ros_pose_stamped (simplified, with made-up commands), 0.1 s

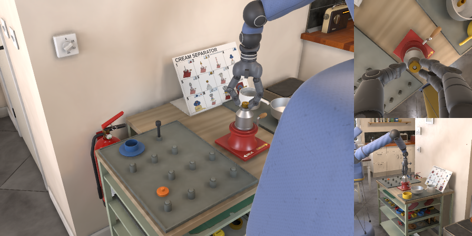R 707 -181 216, 0 0 -100, -62 -79 0, 30, tips 0 -27 176, 15 25 178, -15 25 178. Base. Camera -289 521 849, 80 -33 -51, -39 -92 -3
pose: {position: {x: 0.7067, y: -0.1808, z: 0.2163}, orientation: {x: -0.945, y: 0.326, z: 0.000, w: 0.002}}
gripper: {position: 0.0300}
thumb: {thumb_x: 0.0000, thumb_y: -0.0274, thumb_z: 0.1761}
index: {index_x: 0.0152, index_y: 0.0251, index_z: 0.1776}
middle: {middle_x: -0.0152, middle_y: 0.0251, middle_z: 0.1776}
base: {forward: 0.0000, left: 0.0000, turn_left: 0.000}

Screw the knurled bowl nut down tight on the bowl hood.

pose: {position: {x: 0.7060, y: -0.1801, z: 0.2164}, orientation: {x: -0.994, y: 0.113, z: -0.001, w: 0.003}}
gripper: {position: 0.0298}
thumb: {thumb_x: 0.0000, thumb_y: -0.0274, thumb_z: 0.1759}
index: {index_x: 0.0152, index_y: 0.0252, index_z: 0.1776}
middle: {middle_x: -0.0152, middle_y: 0.0252, middle_z: 0.1775}
